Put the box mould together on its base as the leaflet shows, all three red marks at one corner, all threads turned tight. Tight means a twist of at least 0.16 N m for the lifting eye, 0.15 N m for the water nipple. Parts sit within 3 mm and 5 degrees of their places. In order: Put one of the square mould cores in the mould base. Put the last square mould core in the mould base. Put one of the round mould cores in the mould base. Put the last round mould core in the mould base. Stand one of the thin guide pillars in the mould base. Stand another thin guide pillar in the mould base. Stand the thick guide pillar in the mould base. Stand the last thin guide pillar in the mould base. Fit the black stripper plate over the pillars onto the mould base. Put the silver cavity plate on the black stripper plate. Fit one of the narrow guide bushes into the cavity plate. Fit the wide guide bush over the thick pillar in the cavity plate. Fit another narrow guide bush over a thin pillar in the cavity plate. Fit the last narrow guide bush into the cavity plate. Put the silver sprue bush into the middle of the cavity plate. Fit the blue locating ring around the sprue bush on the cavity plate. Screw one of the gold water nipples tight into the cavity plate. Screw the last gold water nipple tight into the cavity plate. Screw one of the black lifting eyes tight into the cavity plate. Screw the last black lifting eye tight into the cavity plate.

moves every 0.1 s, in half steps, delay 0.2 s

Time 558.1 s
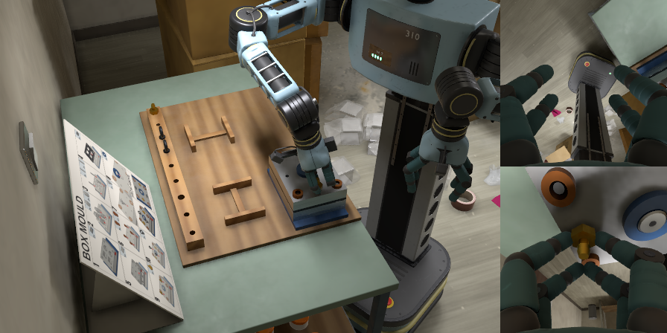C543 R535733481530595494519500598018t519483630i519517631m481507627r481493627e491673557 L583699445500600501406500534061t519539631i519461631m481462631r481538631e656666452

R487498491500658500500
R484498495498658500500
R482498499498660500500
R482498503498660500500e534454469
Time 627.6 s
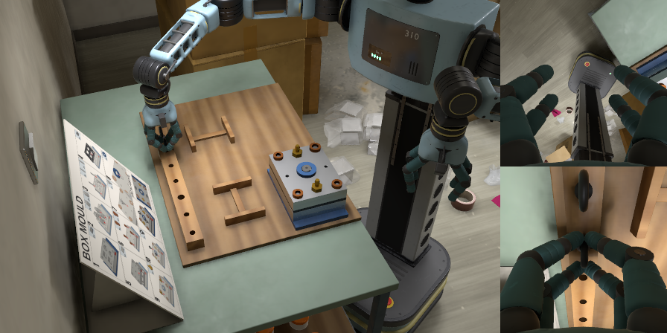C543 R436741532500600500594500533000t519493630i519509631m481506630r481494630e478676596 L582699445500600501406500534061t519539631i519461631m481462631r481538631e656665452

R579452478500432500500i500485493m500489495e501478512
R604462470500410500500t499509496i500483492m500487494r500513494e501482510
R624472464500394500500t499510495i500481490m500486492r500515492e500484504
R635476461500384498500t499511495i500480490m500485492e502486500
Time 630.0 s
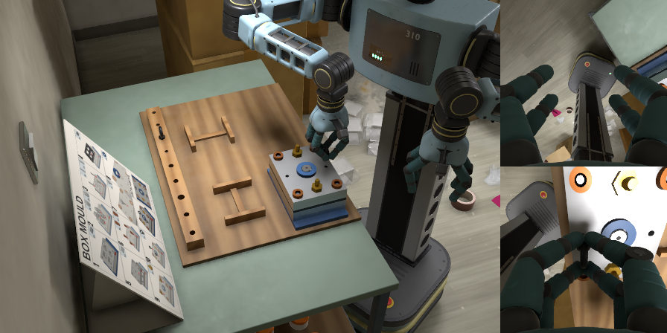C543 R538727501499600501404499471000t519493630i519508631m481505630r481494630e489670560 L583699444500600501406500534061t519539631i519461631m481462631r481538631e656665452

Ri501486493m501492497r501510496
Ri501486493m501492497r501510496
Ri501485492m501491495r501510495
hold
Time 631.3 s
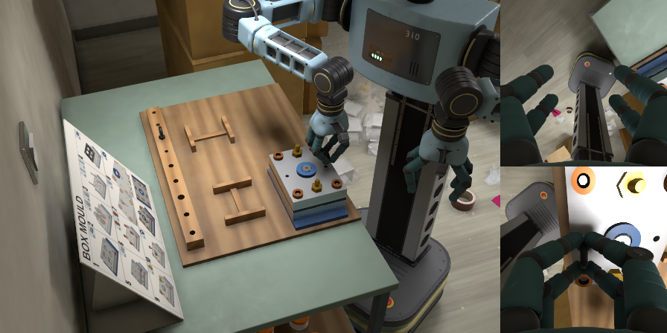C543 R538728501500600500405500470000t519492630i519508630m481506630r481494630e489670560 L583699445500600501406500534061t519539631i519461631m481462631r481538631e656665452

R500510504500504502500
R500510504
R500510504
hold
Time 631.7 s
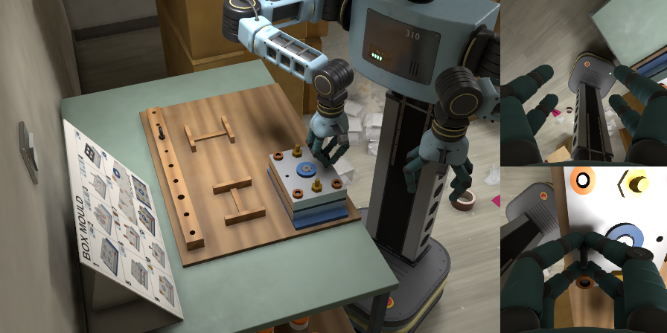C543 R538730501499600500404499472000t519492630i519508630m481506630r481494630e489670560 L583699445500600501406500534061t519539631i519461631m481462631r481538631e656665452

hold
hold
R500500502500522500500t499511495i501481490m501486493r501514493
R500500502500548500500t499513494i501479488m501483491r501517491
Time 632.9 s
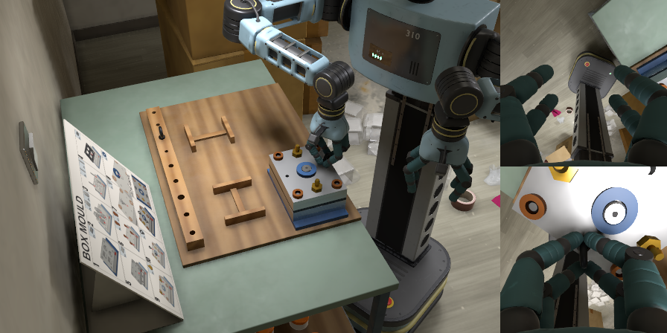C543 R538731501499600500428499569000t519492630i519508630m481506630r481495630e490669559 L583699445500600501406500534061t519539631i519461631m481462631r481538631e656666452

R498500502500640500500
R498500502500640500500
R498500502500640500500i501479488m501483491r501516491
R498500502500640500500
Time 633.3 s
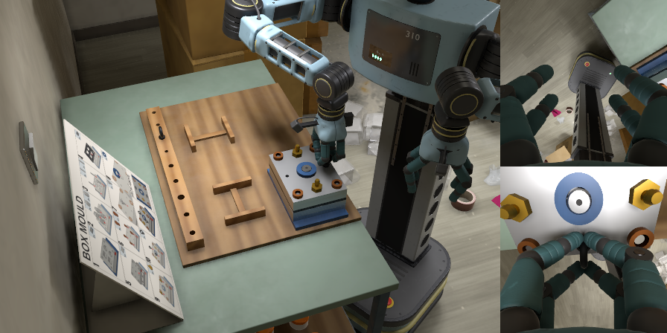C543 R538731501500600501498499600000t519492630i519508630m481506630r481495630e490668559 L583699444500600501406500534061t519539631i519461631m481462631r481538631e656666452

R498500502500640500500
R498500504500634500500t499510495i501483491m501487493r501512493
R498496504500594500500t500504498i500494497m500495498r500504498
R498490504500542500500t500499500i500501500m500501500r500499500
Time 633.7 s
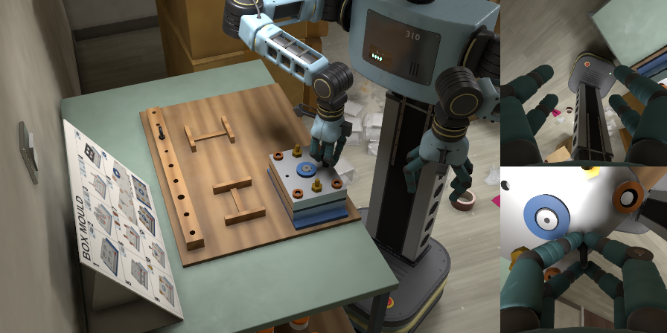C543 R538731501501600501569499573000t519492630i519508630m481506630r481495630e490667560 L583699444500600501406500534061t519539631i519461631m481462631r481538631e656666452

R498478504500480500500t500497500i500503500m500503500r500497500
R500466504500434500500t500496500i500505500m500504500r500496500e502488500
R500468504500396500500t500496500e502490500
R500476504500374500500i500502500m500503500r500496500
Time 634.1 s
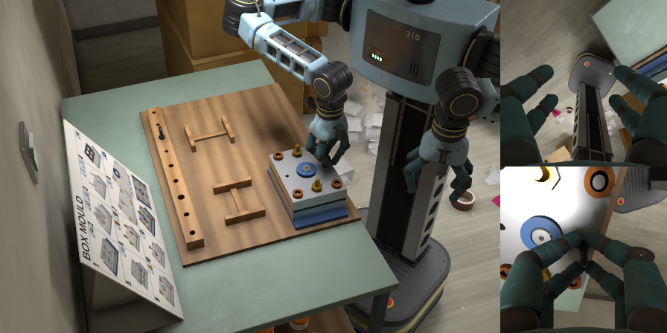C543 R538730501501600500582499557004t519490630i519510631m481509630r481492630e490665560 L583699444500600501406500534061t519539631i519461631m481462631r481538631e656666452

R500488504500362500500i500501500m500503500r500496500
R500494502500356500500t500504501i500497501m500497501r500503501
R500498504500354500500r500503501
R500498504500354500500i500496501
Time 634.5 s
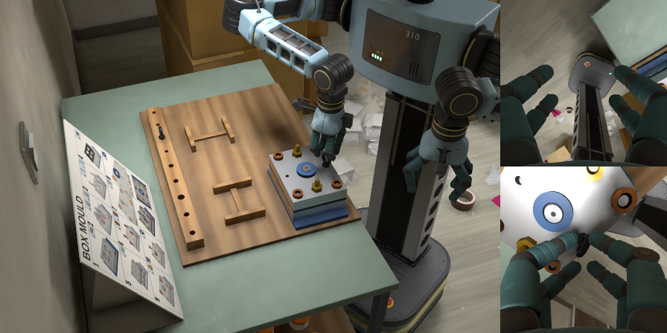C543 R538726501500600501528499596010t519487631i519513630m481512630r481488630e490665560 L583699444500600501406500534061t519539631i519461631m481462631r481538631e656666452

R500498504500356500500t500506500i500495500m500495500r500505500
R500500504500356500500i500494500m500495500r500505500
R500500502500356500500t500502499i500497499m500497499r500502499e498506500
R500500502498354500500t500507497i500490496m500489496r500510496
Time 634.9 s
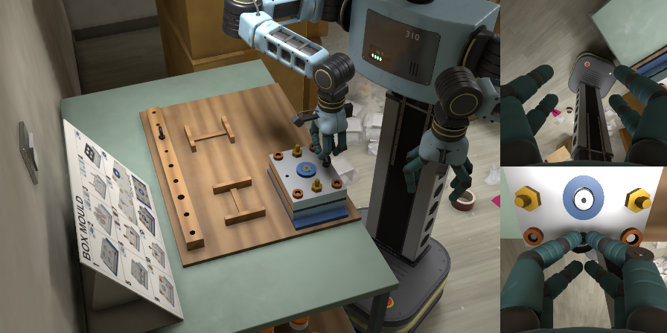C543 R538726501499600501449499586000t519493632i519508631m481507631r481493631e490668560 L583699445500600501406500534061t519539631i519461631m481462631r481538631e656666452

R500498502498354498500t500508497i500489495m500488495r500511495
R500498504500354498500t500505499i500494498m500493498r500507498
R498498504500354500500r500506498
R500500504500354500500t500503498m500494497
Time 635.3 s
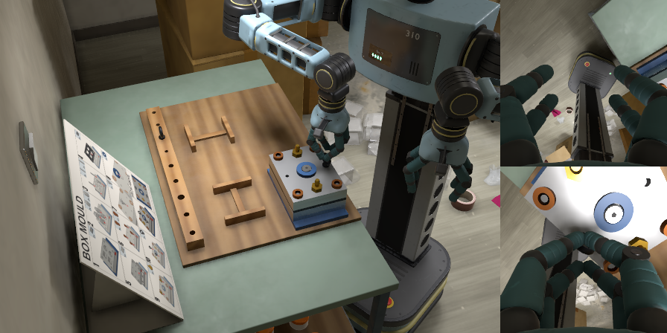C543 R538726501499600500403499523000t519495631i519507631m481505631r481494631e489669560 L583699445500600501406500534061t519539631i519461631m481462631r481538631e656665452

R500500504500356500500i500495498m500495498r500505498
R500500504500356500500
R500506504500356500500i500494497m500494497r500506497
R500512504500354500500e498508502
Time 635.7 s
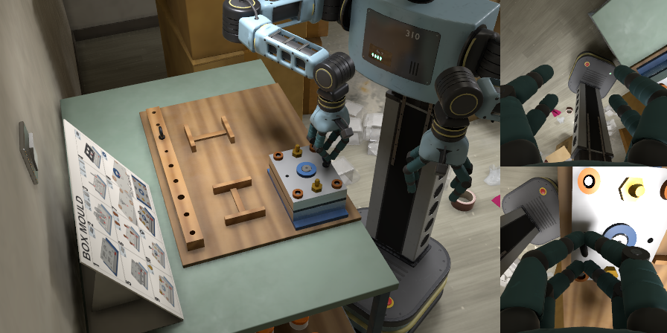C543 R538726501499600500417499445000t519495631i519507632m481506632r481493632e489671560 L583699445500600501406500534061t519539631i519461631m481462631r481538631e656665452

R500524502500354500500
R498530502500370500500
R498524502500448498500t500503499i500495498
R500514502500540498500m500495498r500505498
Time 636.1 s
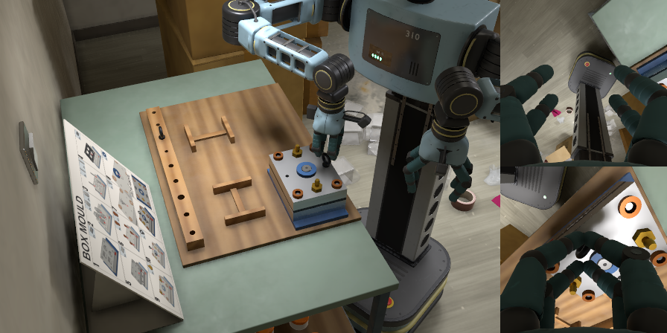C543 R538728501499600499483499402000t519494631i519507631m481506632r481494631e489673560 L583699445500600501406500534061t519539631i519461631m481462631r481538631e656666452

R500506504500610500500
R500502504500644500500
R500500504500654502500t500503498i500496498m500495497
R500500502500658500500
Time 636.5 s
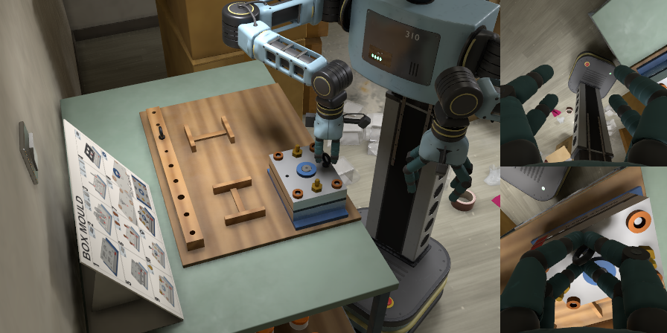C543 R538731501500600499466499406000t519494631i519506631m481506632r481494631e489674560 L583699445500600501406500534061t519539631i519461631m481462631r481538631e656666452

R500500502500658500500r500504497
R500500504500658500500t500502499m500495498e502490498
R500500504500658500500m500496498r500504498
R500500504500658502500i500497498
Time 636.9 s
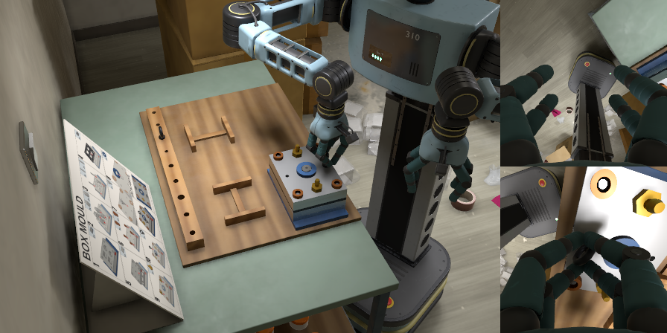C543 R538731501499600500406499466000t519494631i519506631m481506631r481494631e489673560 L583699445500600501406500534061t519539631i519461631m481462631r481538631e656666452

R500500504500658502500
R500500504500658502500r500504498
R498500504500658500500
R498498504500658500500
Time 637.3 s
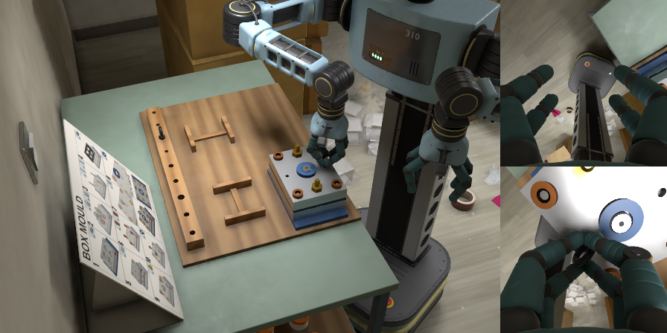C543 R538731501499600501414499551000t519494631i519506630m481506631r481494631e489672559 L583700444500600501406500534061t519539631i519461631m481462631r481538631e656665452

R498498504500658500500
R500498504500656500500t500502499
R500500502500656500500e502488500
R500500502500658502500
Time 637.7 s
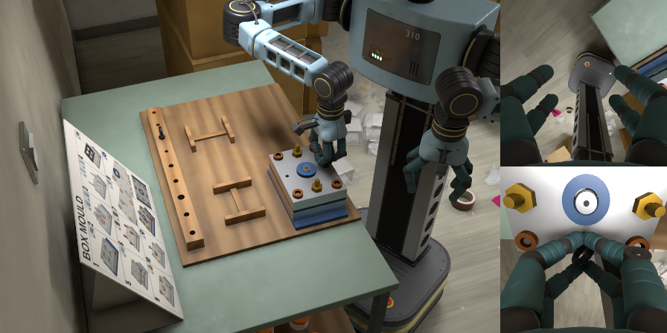C543 R538731501500600501484499599000t519494631i519506630m481506631r481493630e489672560 L583699445500600501406500534061t519539631i519461631m481462631r481538631e656665452

R500500502500658502500
R500500502500650500500i500497499r500503499
R498500502500608500500
R498500504500562500500
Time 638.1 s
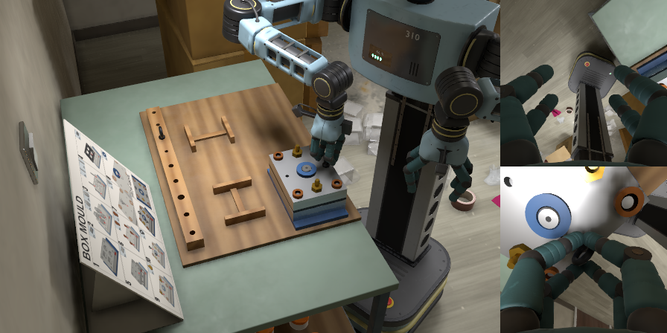C543 R538731501500600501566499575000t519494631i519507630m481506631r481494630e489669560 L583699445500600501406500534061t519539631i519461631m481462631r481538631e656666452

Rm500497498
hold
hold
hold
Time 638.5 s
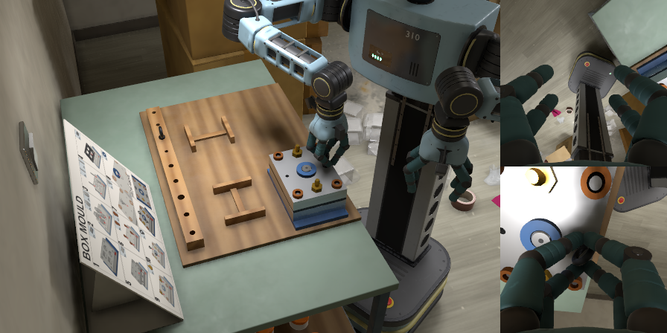C543 R538731501500600501589499546000t519494630i519507630m481507631r481494630e489669560 L583699444500600501406500534061t519539631i519461631m481462631r481538631e656666452

R500494502500450500500
R500488502500402500500
R500480502500362498500
R500474504500348498500
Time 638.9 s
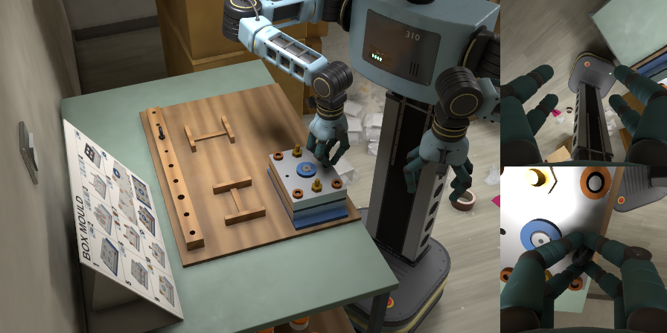C543 R538731501500600501583499556000t519494630i519507630m481507630r481494630e489669560 L583699445500600501406500534061t519539631i519461631m481462631r481538631e656666452

R500474504500344500500
R500480504498342500500
R500488502498342500500
R500494502500342500500r500502498
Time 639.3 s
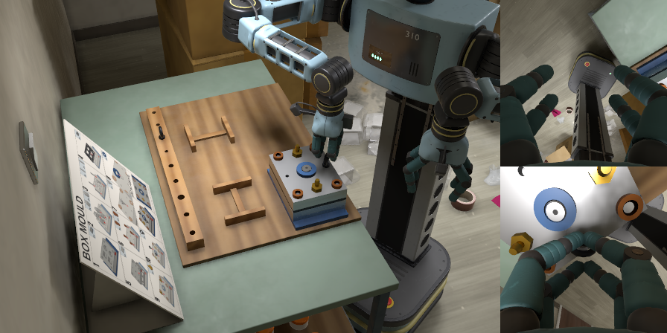C543 R538727501500600501514499599000t519494630i519507630m481507630r481494630e489670560 L583699445500600501406500534061t519539631i519461631m481462631r481538631e656666452

R500498502500342500500e500504498
R500498504500342500500
R500500504500342500500r500503499
R500500504500342500500
